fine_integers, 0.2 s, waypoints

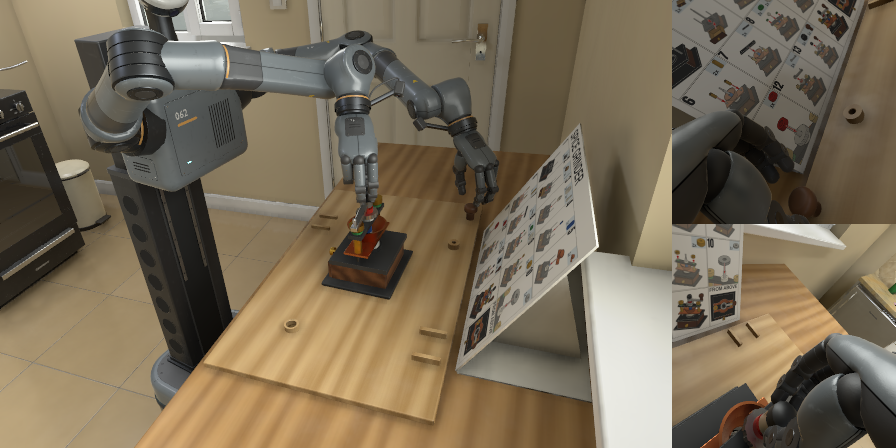R 603 -78 191, 0 2 -100, 51 -86 -2, 20, tips 17 29 123, 25 65 124, 6 66 124, -14 43 56. L 715 194 75, 0 0 -100, -87 49 0, 41, tips 16 -18 124, 26 -76 125, 6 -76 125, -13 -40 66. Base. Camera 1003 -778 610, -48 71 -52, 85 53 -7
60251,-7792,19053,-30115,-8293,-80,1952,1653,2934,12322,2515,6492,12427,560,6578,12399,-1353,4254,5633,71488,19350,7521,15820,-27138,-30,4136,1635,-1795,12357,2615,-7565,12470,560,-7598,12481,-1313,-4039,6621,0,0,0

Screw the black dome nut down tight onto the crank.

60356,-7962,19053,-31394,-340,1,417,1844,4089,12021,2417,5812,12236,560,5985,12178,-1329,4154,5725,71552,19373,7539,15817,-27136,-26,4151,1646,-1790,12358,2584,-7574,12467,560,-7605,12477,-1321,-4038,6631,-3,4,-9
